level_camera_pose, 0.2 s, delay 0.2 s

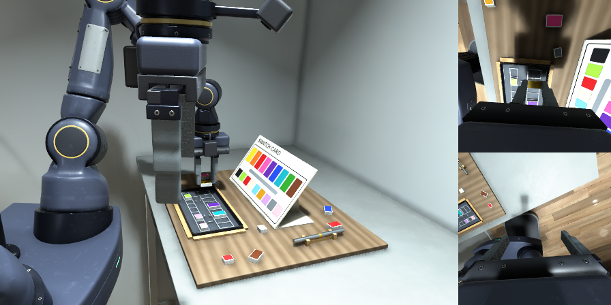R -47 118 318, 0 100 0, 1 0 -100, 110. L -49 343 816, 0 100 0, 95 0 32, 29. Base. Camera 406, 1 31 95, 100 -4 0
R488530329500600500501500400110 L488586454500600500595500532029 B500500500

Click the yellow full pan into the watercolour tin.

L486589457500600499594500533001
